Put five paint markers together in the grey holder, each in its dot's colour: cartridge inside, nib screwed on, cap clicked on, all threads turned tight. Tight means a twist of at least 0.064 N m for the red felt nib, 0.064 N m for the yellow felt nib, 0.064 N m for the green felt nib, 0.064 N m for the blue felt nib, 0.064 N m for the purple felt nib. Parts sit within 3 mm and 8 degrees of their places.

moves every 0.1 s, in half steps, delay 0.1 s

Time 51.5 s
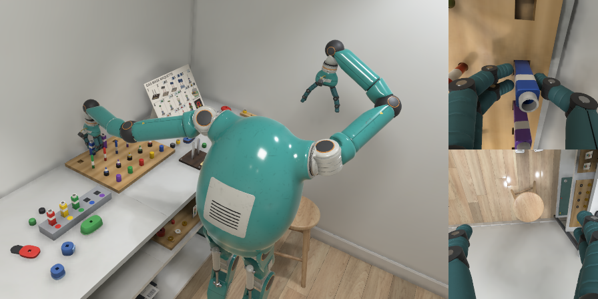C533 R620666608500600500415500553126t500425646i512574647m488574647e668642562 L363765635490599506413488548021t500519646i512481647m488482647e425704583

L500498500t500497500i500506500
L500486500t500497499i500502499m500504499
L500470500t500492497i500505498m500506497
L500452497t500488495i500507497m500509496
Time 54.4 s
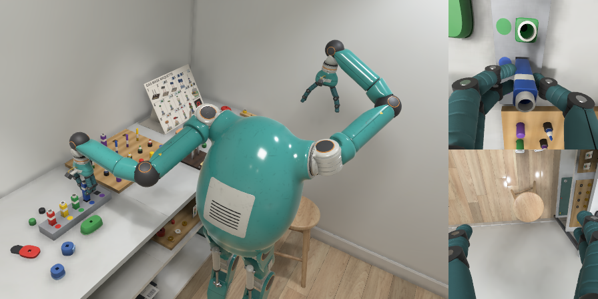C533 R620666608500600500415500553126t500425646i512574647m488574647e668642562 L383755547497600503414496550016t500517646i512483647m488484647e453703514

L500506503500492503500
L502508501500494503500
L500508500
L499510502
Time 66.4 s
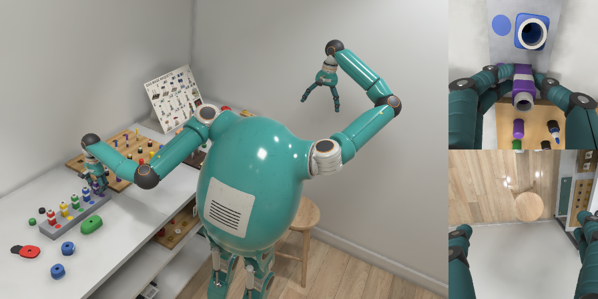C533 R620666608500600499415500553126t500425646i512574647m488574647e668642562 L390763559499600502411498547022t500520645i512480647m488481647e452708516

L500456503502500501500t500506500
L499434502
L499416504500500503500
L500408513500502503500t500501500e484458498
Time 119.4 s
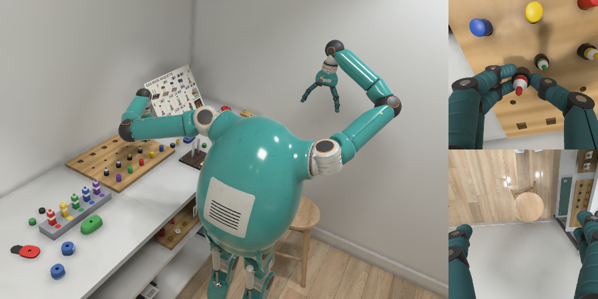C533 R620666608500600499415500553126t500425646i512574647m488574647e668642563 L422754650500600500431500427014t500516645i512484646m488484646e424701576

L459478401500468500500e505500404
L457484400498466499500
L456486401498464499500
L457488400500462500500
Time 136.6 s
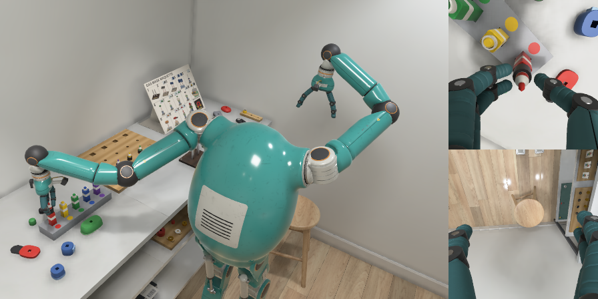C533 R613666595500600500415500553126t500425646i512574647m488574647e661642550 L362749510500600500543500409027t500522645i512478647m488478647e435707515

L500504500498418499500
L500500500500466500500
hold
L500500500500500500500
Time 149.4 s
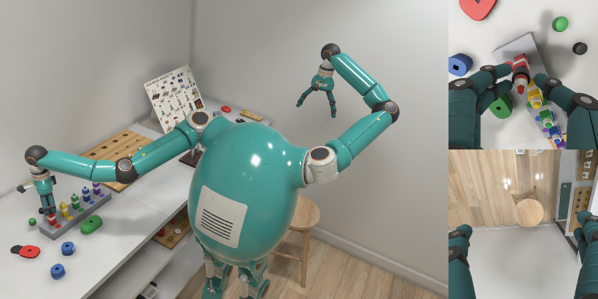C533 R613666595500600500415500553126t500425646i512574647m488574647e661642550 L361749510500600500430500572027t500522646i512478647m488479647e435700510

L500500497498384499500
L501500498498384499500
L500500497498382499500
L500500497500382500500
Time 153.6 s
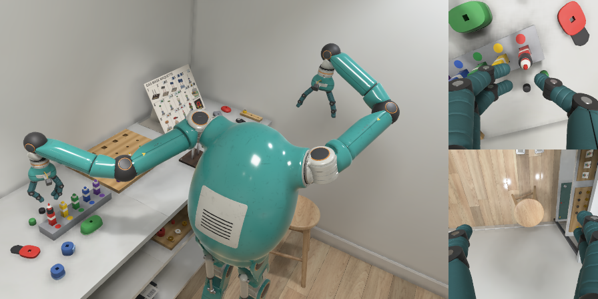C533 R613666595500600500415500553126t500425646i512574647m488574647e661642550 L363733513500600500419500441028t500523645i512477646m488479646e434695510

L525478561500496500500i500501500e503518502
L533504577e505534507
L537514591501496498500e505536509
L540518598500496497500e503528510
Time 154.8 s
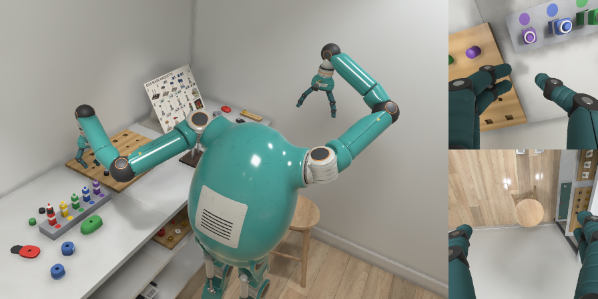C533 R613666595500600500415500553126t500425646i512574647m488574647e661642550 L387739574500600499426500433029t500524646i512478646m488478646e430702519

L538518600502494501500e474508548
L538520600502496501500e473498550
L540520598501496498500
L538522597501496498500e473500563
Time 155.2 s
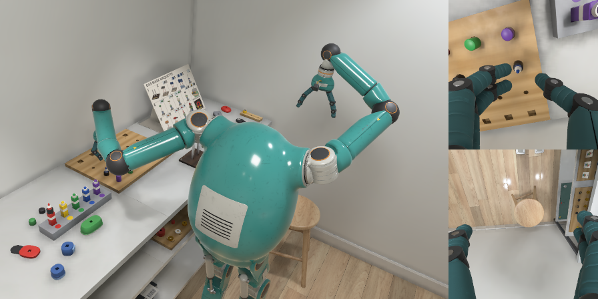C533 R613666595500600500415500553126t500425646i512574647m488574647e661642550 L395744596500600500428500430029t500524646i512478646m488478646e424704531

L538524597500496500500e475492564
L539526595500496500500e478500572
L538528594501496498500
L536532593503496500500e487506574
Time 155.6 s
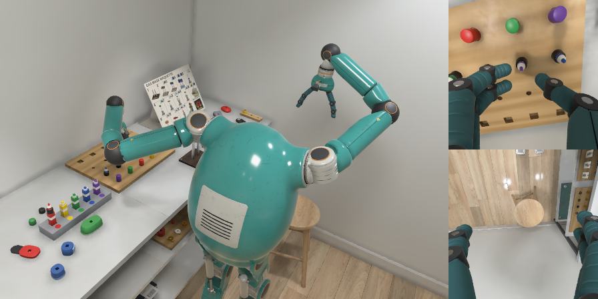C533 R613666595500600500415500553126t500425646i512574647m488574647e661642550 L404750618500600499430500428029t500524646i512478646m488478646e420704547

L532538582e489494565
L522536556502498501500e495500547
L514532531
L506518515
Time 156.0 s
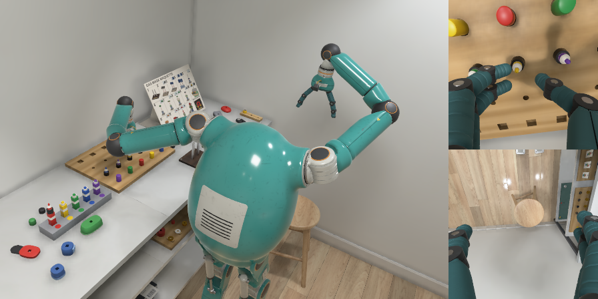C533 R613666595500600499415500553126t500425646i512574647m488574647e661642550 L409758631500600500432500427029t500524646i512478646m488478646e418704557

L502506504
hold
hold
L500512500
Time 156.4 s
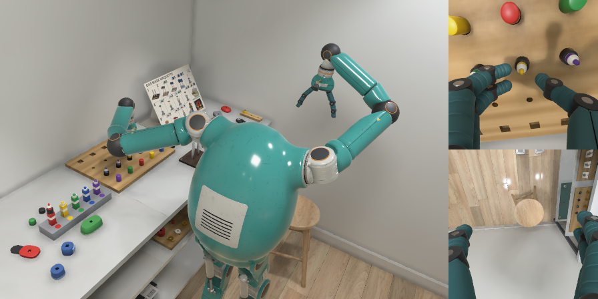C533 R613666595500600500415500553126t500425646i512574647m488574647e661642550 L409759631500600500431500427029t500524646i512478646m488478646e418705558

L499526502
L499538502
L500544500
L500540500
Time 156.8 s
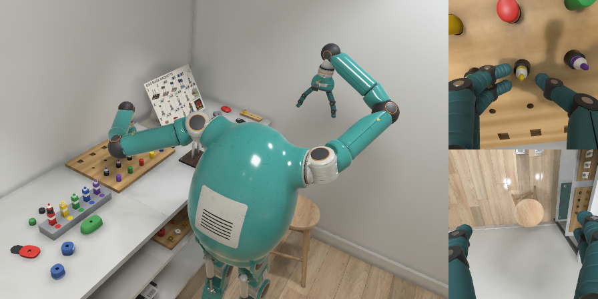C533 R613666595500600500415500553126t500425646i512574647m488574647e661642550 L409766632500600500431500427029t500524646i512478646m488478646e420708558

L500528500
L500514500
hold
hold
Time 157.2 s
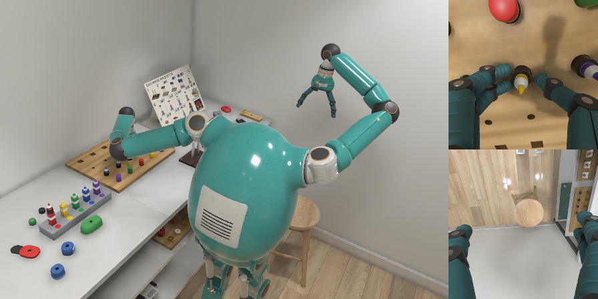C533 R613666595500600500415500553126t500425646i512574647m488574647e661642550 L409770631500600500431500427029t500524646i512478646m488478646e420710558

hold
L502500501t500495500i500505500m500504501
L502502501
L502502501t500495500m500504500
Lt500495500i500505500m500506500
Lt500495500i500505500m500506500
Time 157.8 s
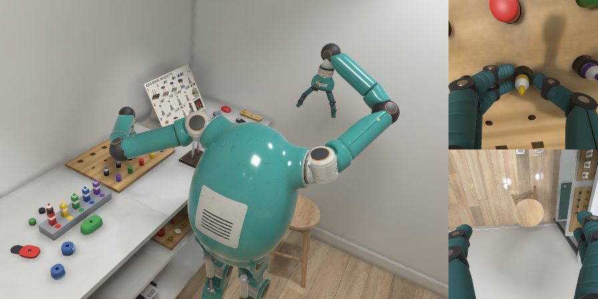C533 R613666595500600500415500553126t500425646i512574647m488574647e661642550 L409770632500600500431500427020t500519646i512482646m488482647e420710558

L500496500t500499500i500505500
L501480498t500497499i500502499m500502499
L499462494500498500500t500492496i500505497m500505497
L492448478498494499500t500486494i500508496m500508496
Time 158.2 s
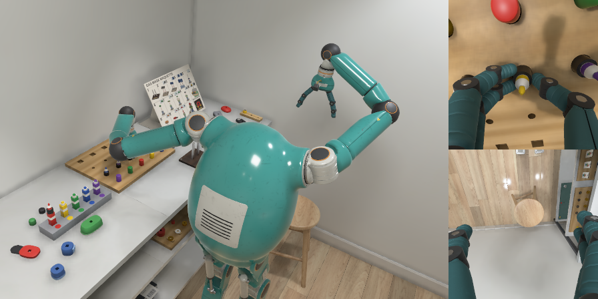C533 R613666595500600499415500553126t500425646i512574647m488574647e661642550 L410767631500600500431500427017t500518646i512484647m488485647e420708557

L482442458498490499500t500486494m500509496
L475454432500482500500i500509497
L467470410500474500500
L463480399500468497500
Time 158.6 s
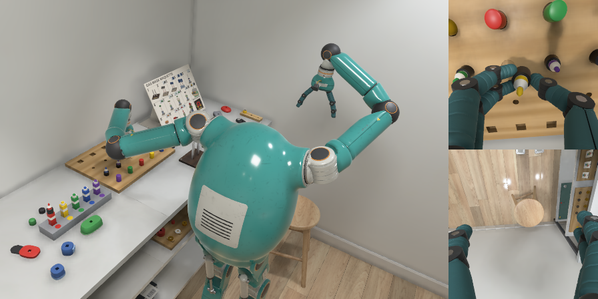C533 R613666595500600499415500553126t500425646i512574647m488574647e661642550 L405757620500600500440500420014t500516645i512484646m488485646e420703545

L463482399500464497500
L463480399500460500500
L461480398500456500500e530494424
L461480398501456498500e533496429
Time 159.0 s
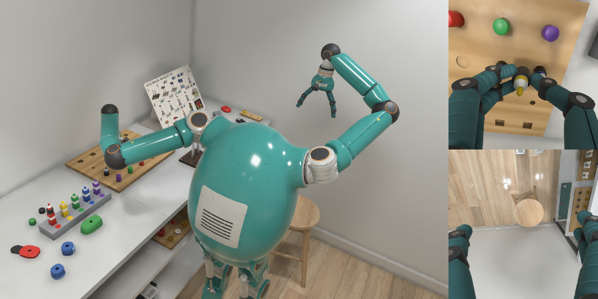C533 R613666595500600499415500553126t500425646i512574647m488574647e661642550 L397752597500600501465501406014t500516645i512484646m488485646e426701526

L463482399501454498500e533492437
L463482399498454499500e533488442
L461482398498454499500
L461482398500454500500
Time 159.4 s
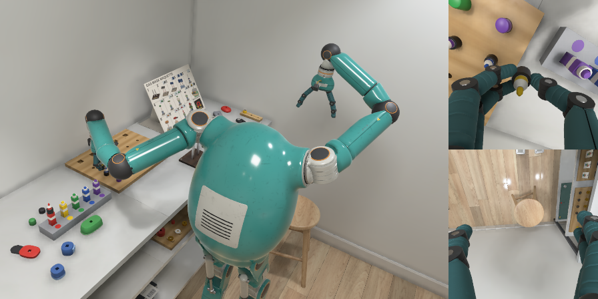C533 R613666595500600499415500553126t500425646i512574647m488574647e661642550 L389748575501600502500502400014t500516645i512484646m488485646e433699513

L463482399500454500500
L463484399500458500500e528502468
L461486398500460500500e525514479
L461490398500462500500e521504481
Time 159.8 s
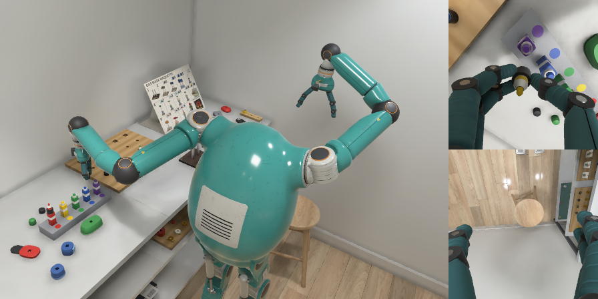C533 R613666595500600500415500553126t500425646i512574647m488574647e661642550 L380744552500600503533503406014t500516645i512484646m488485646e439698506

L461492398500466500500e515490481
L463498402500470500500e511486486
L467506410500476500500e506488492
L475516434499486502500
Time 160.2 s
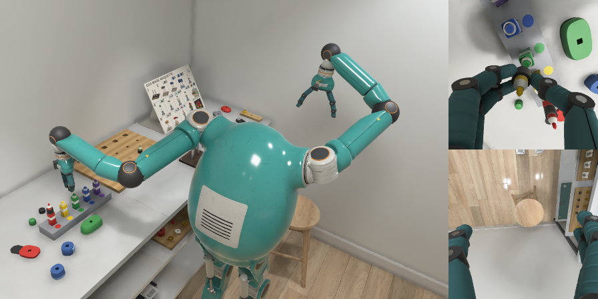C533 R613666595500600499415500553126t500425646i512574647m488574647e661642550 L372743529500600504556503417014t500516645i512484646m488485646e441696503

L484522462
L492516484
L498506496
hold
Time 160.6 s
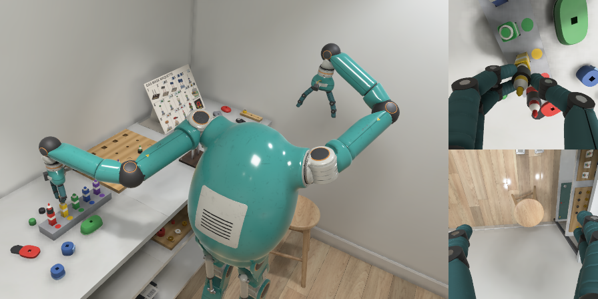C533 R613666595500600500415500553126t500425646i512574647m488574647e661642550 L369746522500600503559503419014t500516645i512484646m488485646e442696503

hold
hold
hold
L502502501501500506500
L502504501501500508500e515522494
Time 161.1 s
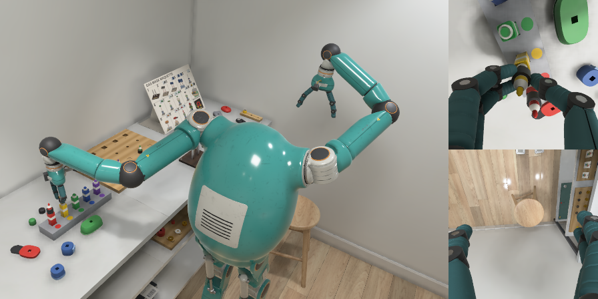C533 R613666595500600499415500553126t500425646i512574647m488574647e661642550 L369746522498600503559504419014t500516645i512484646m488485646e443697502

L502508501501500506500
L499512502e503522505
L500510500
L500510500
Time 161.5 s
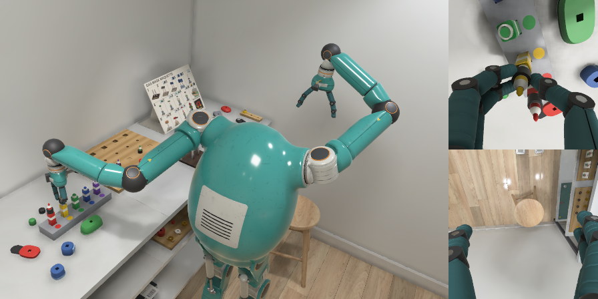C533 R613666595500600500415500553126t500425646i512574647m488574647e661642550 L370748522495600504559506419014t500516645i512484646m488485646e444701503

L500508500
L500506500500508500500
L498504499500548500500
L498502499500594500500
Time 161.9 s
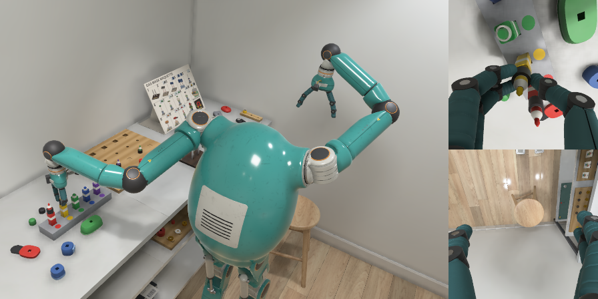C533 R613666595500600499415500553126t500425646i512574647m488574647e661642550 L369749522496600504545505411014t500516645i512484646m488485646e444701503

L497502500502614501500t500489496m500509497e492484501
L496502499502618501500
L496502499502618501500e487484507
L496502502502618501500
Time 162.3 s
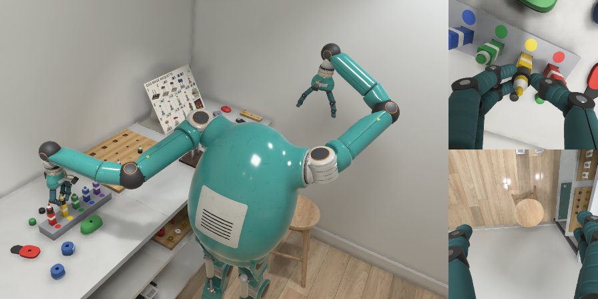C533 R613666595500600500415500553126t500425646i512574647m488574647e661642550 L369750522500600506460506408014t500516645i512484646m488485646e441697503

L498500503502618501500
L498500503500618503500e488488508
L498502503500618503500e488500511
L498502503500618500500e490506513
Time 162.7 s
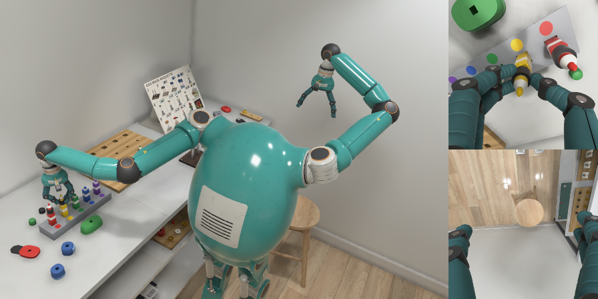C533 R613666595500600499415500553126t500425646i512574647m488574647e661642550 L368750522505600504404505474014t500516645i512484646m488485646e439694505

L499502504500618500500
L499500504502618501500e496492502
L500500503502616501500
L502502504502618501500e502508501
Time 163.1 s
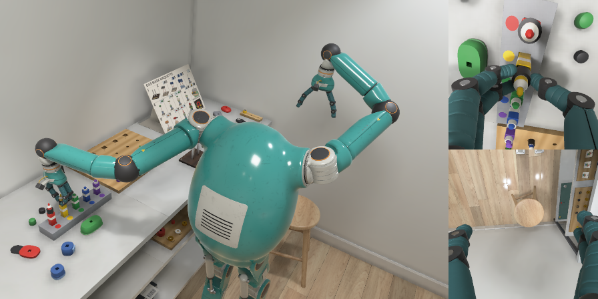C533 R613666595500600499415500553126t500425646i512574647m488574647e661642550 L368750523506600499419506558014t500516645i512484646m488485646e437693506

L503502502502618501500
L503502502502618501500e507510495
L503502500502618501500e509514495
L503502500502618501500e512510492
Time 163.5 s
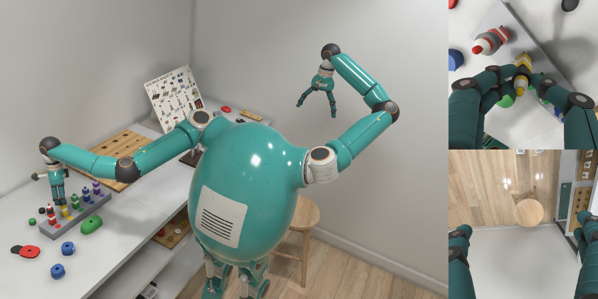C533 R613666595500600499415500553126t500425646i512574647m488574647e661642550 L369750523502600495506505600014t500516645i512484646m488485646e439695505

L503500500500618500500e512512492
L503500500500616500500e513512490
L501502498502618501500e515514491
L502502497502610501500
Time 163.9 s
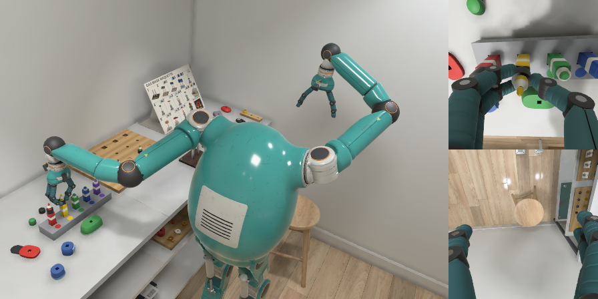C533 R613666595500600500415500553126t500425646i512574647m488574647e661642550 L369750523497600495575506566014t500516645i512484646m488485646e441698503

L503500500500568500500
L500500500500524500500e501502498
hold
hold
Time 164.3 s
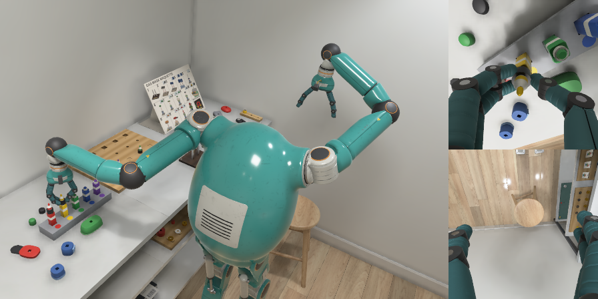C533 R613666595500600500415500553126t500425646i512574647m488574647e661642550 L370750523496600496591506540014t500516645i512484646m488485646e442698502

Lt500492497i500507498m500507498
Lt500497499i500502499m500502499
L500498500t500501500i500499500m500499500
L500498500501496498500t500502500i500498500m500498500
L500498500504474498500t500503500i500497500m500497500
L500498500505452497500t500503500i500497500m500497500
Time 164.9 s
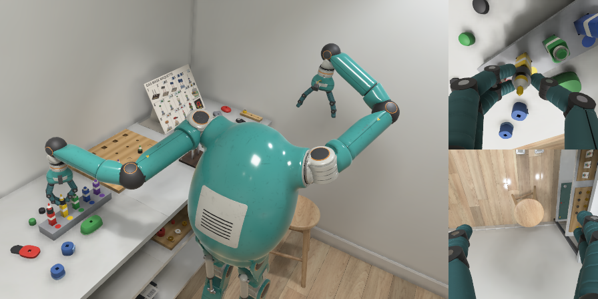C533 R613666595500600500415500553126t500425646i512574647m488574647e661642550 L370749523496600496590505544018t500518645i512482646m488483646e442697503

L497496500507444495500i500497500m500497500
L497494500505438497500t500502500e491508511
L497496500502416497500t500502500m500498500
L497496500501394498500i500499500e497516510
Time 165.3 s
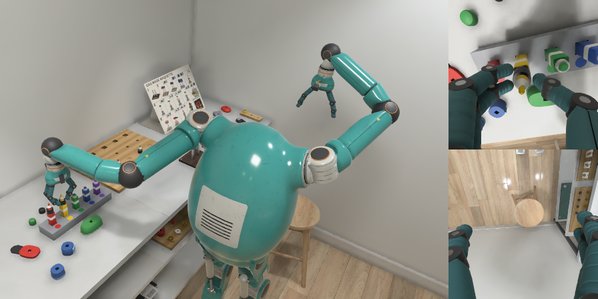C533 R613666595500600499415500553126t500425646i512574647m488574647e661642550 L369749523500600500560500580024t500521645i512479646m488480646e441699505

L500496500498386499500
L500500500498384499500t500501500e498520509
L497500500498382499500
L497500500498382499500e497520513
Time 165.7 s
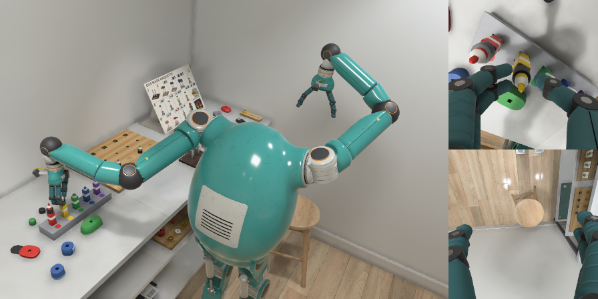C533 R613666595500600500415500553126t500425646i512574647m488574647e661642550 L369748523500600500478500597026t500522645i512479646m488479647e440703507

L497498498497382500500
L498502499498382499500e499522514
L500500497500382500500
L498500499498384499500e498524516
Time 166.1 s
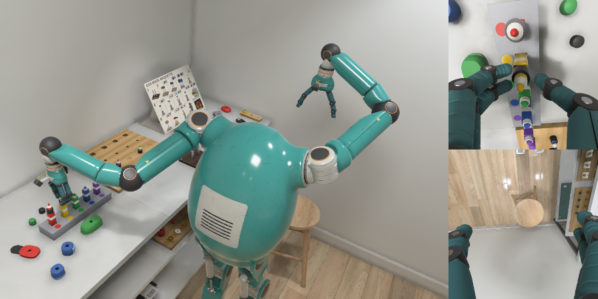C533 R613666595500600500415500553126t500425646i512574647m488574647e661642550 L369748523500600500410500543027t500523645i512479646m488479647e440707509

L500500497498384499500
L500502500498382499500e498524519
L501500498498382499500
L501500498498384499500e497524523
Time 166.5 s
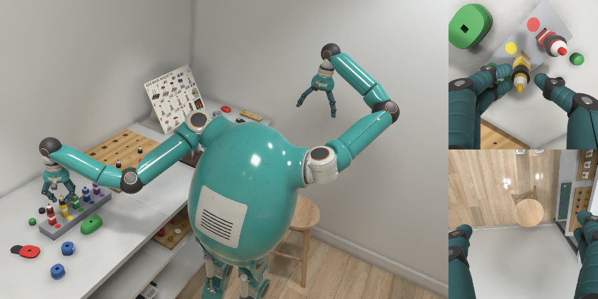C533 R613666595500600499415500553126t500425646i512574647m488574647e661642550 L369748522500600500410500457027t500523645i512479646m488479647e439712513

L501500498498384499500
L503502500500386500500
L503502500500388500500e499510507
L501504498500388497500e500500500
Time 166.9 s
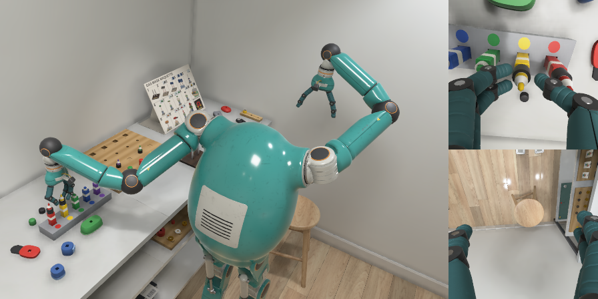C533 R613666595500600500415500553126t500425646i512574647m488574647e661642550 L369748522499600500475500403027t500523645i512479646m488479647e439716517

L501504498500386497500
L502504501498388499500e501510508
L500502503498424499500
L502500501500470500500
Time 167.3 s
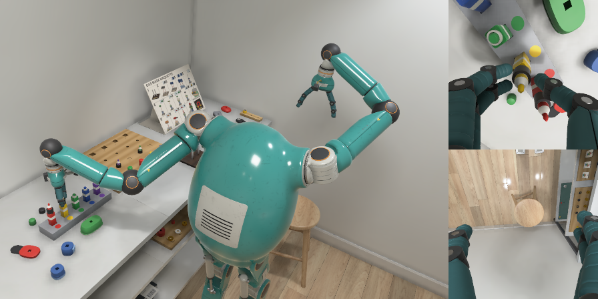C533 R613666595500600499415500553126t500425646i512574647m488574647e661642550 L369749522500600500554500416027t500523645i512479646m488479647e439717518

hold
hold
L498502499t500498500i500502500m500502500e501494493
Lt500496500i500505500m500505500e503492490
